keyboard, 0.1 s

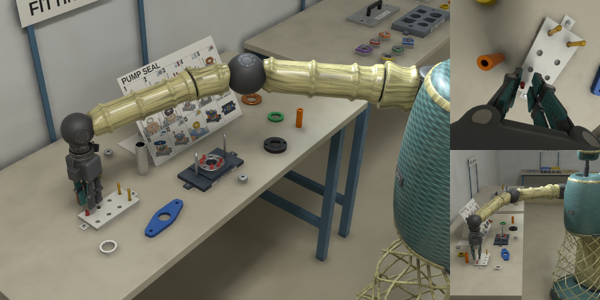R -379 1052 1234, 0 100 0, 86 0 -50, 21. Base. Camera 1112, 0 58 81, 100 0 0

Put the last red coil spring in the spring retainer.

> f2
